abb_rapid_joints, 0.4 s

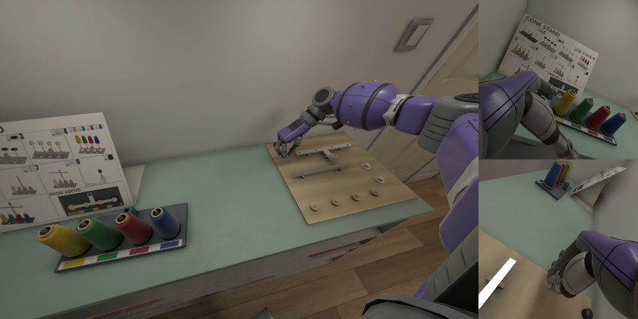R joints 100 74 -89 73 129 -68 -88, 468 -413 61, 0 0 -100, 27 96 0, 7, tips 15 32 124, 25 52 126, 6 56 125, -10 41 58. L joints 136 120 -119 104 146 -56 -15, 337 394 176, 6 -86 -50, -100 -7 0, 96, tips 15 12 123, 21 -106 124, 4 -106 125, -13 -107 122. Torso joints 409. Base. Head -29 46. Camera 165 -39 490, 61 -34 -72, -48 -87 0
T_ROB_R: MoveAbsJ [100.3,74.0,-88.6,73.1,128.8,-68.2,-88.2], vmax, fine, tool0;
T_ROB_R: g_MoveTo 6.9;
T_ROB_R: Set_thumb [14.8,32.0,124.4];
T_ROB_R: Set_index [25.0,51.9,126.0];
T_ROB_R: Set_middle [5.8,56.0,124.9];
T_ROB_R: Set_ring [-9.8,41.0,57.8];
T_ROB_L: MoveAbsJ [136.4,119.6,-119.0,104.3,146.3,-55.6,-15.3], vmax, fine, tool0;
T_ROB_L: g_MoveTo 96.0;
T_ROB_L: Set_thumb [15.0,12.0,123.1];
T_ROB_L: Set_index [21.1,-105.7,124.2];
T_ROB_L: Set_middle [4.0,-106.2,125.3];
T_ROB_L: Set_ring [-12.5,-106.9,121.6];
Set_torso [408.8];
Set_base [0.0,0.0,0.0];
Set_head [-29.0,45.8];

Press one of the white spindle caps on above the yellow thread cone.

T_ROB_R: MoveAbsJ [104.9,73.9,-90.0,92.7,120.4,-59.2,-67.6], vmax, fine, tool0;
T_ROB_R: g_MoveTo 0.0;
T_ROB_R: Set_thumb [16.9,46.0,120.4];
T_ROB_R: Set_index [22.0,44.8,123.0];
T_ROB_R: Set_middle [5.5,51.4,122.6];
T_ROB_R: Set_ring [-9.8,42.0,55.8];
T_ROB_L: MoveAbsJ [136.3,119.6,-118.9,104.4,146.3,-55.7,-15.2], vmax, fine, tool0;
Set_base [-0.2,-0.1,0.0];
Set_head [-28.8,45.8];
